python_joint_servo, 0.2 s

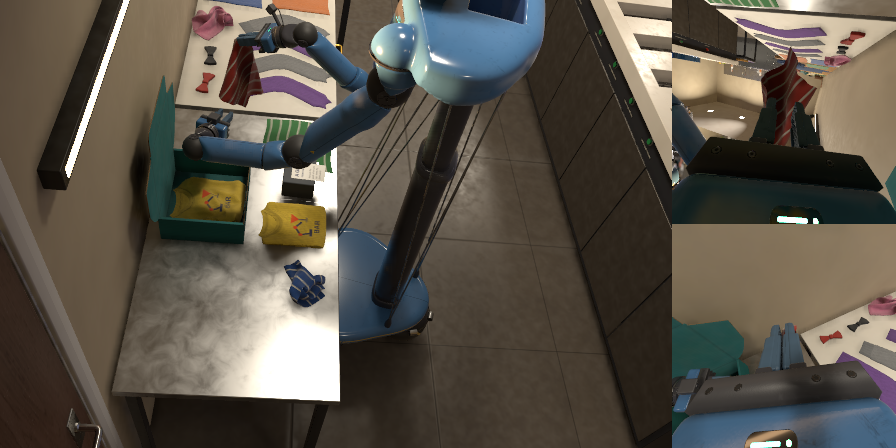R joints -18 3 132 -21 -71 -164, 576 -137 420, 91 -7 -40, -7 -100 0, 6. L joints 3 28 54 75 -95 -99, 576 25 238, -7 -97 -24, 100 -7 0, 24. Torso joints 813. Base. Camera 53 1448 1653, 4 -62 -79, -96 -23 13
right.servo_j([-0.308, 0.044, 2.296, -0.368, -1.235, -2.855])
right.gripper.move(0.006)
left.servo_j([0.049, 0.488, 0.941, 1.310, -1.651, -1.736])
left.gripper.move(0.024)
torso.move(0.813)
base.move(0.000, 0.000, 0.000)

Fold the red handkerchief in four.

right.gripper.move(0.003)
